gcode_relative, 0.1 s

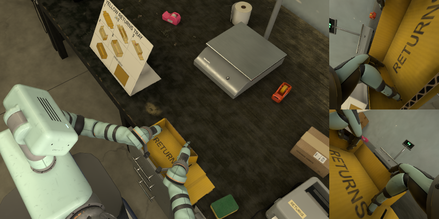R 499 -62 832, 36 29 -89, 79 41 46, 67, tips 12 -16 99, 13 90 103, 5 37 63. L 443 103 821, 4 37 -93, -100 -1 -5, 56, tips 13 10 103, 13 -81 106, 5 -37 63. Base. Camera 87 -472 2062, 32 44 -84, 81 -59 0

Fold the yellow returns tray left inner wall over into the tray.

T1 G91 G1 X0.0 Y0.0 Z0.0 A0.0 B0.0 C0.0 S51.4
T2 G91 G1 X2.3 Y0.3 Z5.1 A0.3 B-3.9 C-0.5 S53.1
